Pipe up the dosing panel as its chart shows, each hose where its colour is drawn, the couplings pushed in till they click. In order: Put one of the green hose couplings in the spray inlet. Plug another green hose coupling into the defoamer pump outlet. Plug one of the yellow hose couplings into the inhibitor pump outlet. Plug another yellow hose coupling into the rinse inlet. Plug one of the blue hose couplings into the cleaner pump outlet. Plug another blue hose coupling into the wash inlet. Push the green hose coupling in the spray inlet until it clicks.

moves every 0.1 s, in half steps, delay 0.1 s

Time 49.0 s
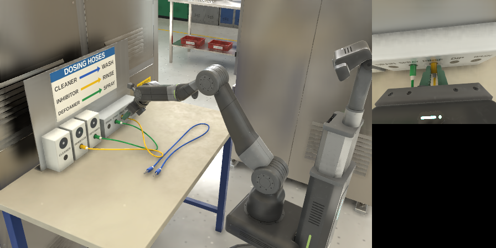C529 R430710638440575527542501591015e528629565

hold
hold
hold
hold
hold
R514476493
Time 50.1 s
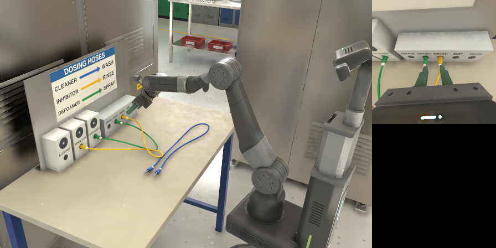C529 R440694624434574516523500597030e543617557

R550474375500440506500
R550486370500436506500
R551494368498436507500
R553498367496436508500
R553500367494434508500
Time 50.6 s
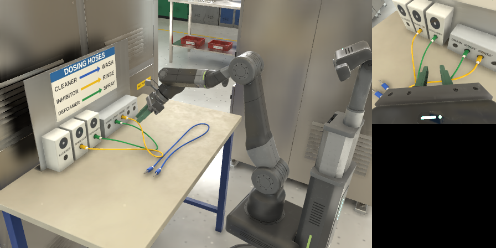C529 R452691593431570481473500596030e556610550

R553504367494434508500
R552516370494436506500
R552528376493438505500
R546540395493446505500
R536546415495458504500
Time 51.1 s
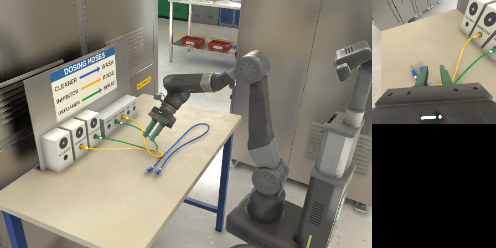C529 R468696557451563440422500563030e560609545

R525542443496470501500
R517532464498482501500
R509516482498492501500
R504504494
R502500499
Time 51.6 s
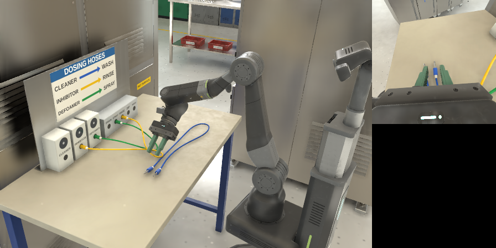C529 R471703548460561432413500550030e556610546

hold
R501504497
R496522495500498500500
R492542490502496499500
R491554486
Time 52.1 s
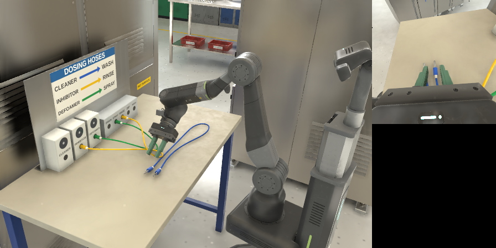C529 R470708547462562431413500549030e553611547

R493554486500498500500
R495548491
R499540496
R501524497
R502506499
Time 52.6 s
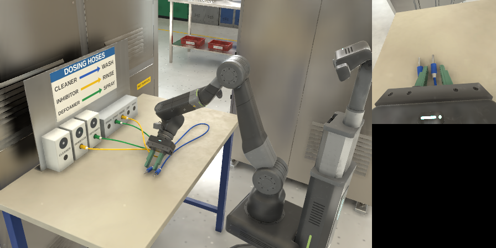C529 R469720545462562431412500548030e545615550

hold
R502498499500500500470
hold
hold
hold
hold
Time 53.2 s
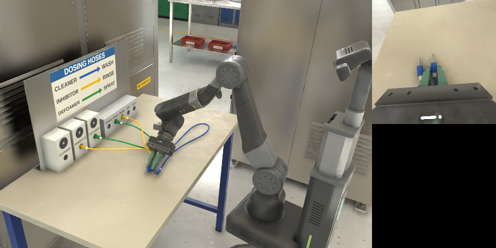C529 R469720545462562431412500548015e545615550

hold
R500472500
R496444499502504499500
R480418496502514499500
R459404493502526499500
R438408492502540499500
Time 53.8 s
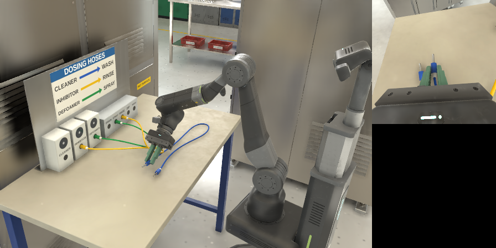C529 R465707545458563435416500554014e554610544

R421422492504552499500
R413446492504558499500
R411466493503560497500
R417484493503556497500
R428492493504550499500
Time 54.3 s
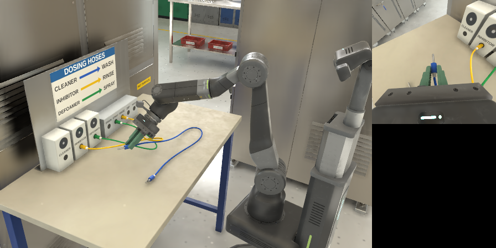C529 R443691542434566464452501588014e559608535

R437498495502544499500
R441500495502540499500
R448504497501536497500
R454506495501532497500
R456506496502530499500
